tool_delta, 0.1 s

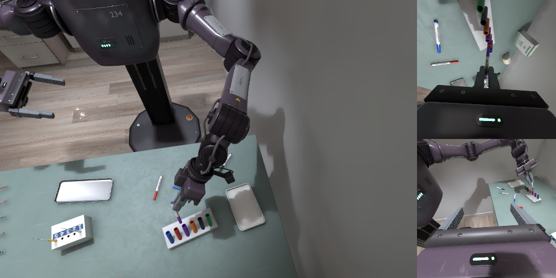R -456 471 401, 93 37 7, 7 1 -100, 110. L -104 614 129, -50 74 -45, 8 -48 -87, 8. Camera 1554, -2 88 48, 100 3 0

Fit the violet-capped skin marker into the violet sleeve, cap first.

R500499500500500500500 L503500503500500500492
